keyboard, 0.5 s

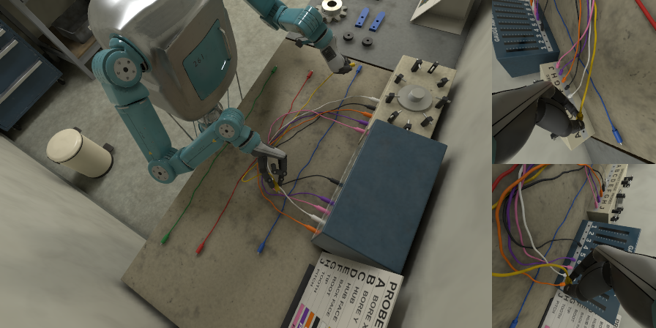R -4 698 222, 9 62 -78, 94 21 27, 2, tips 14 34 125, 16 58 126, 7 45 63. L 271 721 654, 73 63 28, -18 -21 96, 2, tips 14 -35 125, 16 -58 126, 6 -45 63. Base. Camera 821, -12 92 38, 99 13 0

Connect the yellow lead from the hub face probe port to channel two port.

R> d93 f9 w60 k1 q20 j6 x2 thumb 1 6 -2 index 1 -6 -3 L> d35 f6 s38 i6 e19 j2 x2 thumb 0 -6 -3 index 1 7 -3
